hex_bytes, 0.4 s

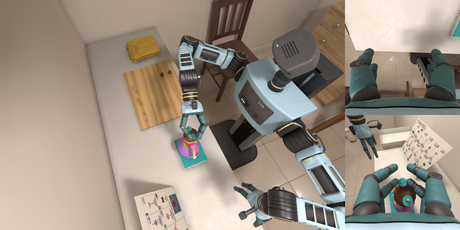R 72 612 228, 9 47 -88, -99 0 -11, 16, tips 19 -16 131, 19 16 131, -19 17 131, -19 -16 131. L 284 735 -8, 0 100 0, -39 0 92, 112, tips 19 66 131, 19 -66 131, -19 -66 131, -19 66 131. Base. Camera 945, -2 89 46, 100 2 0

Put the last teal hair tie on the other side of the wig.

7D4800816800800800D97800800800800800800800800800800800800800800800800800800000800800800800800800800800800800800800800800800
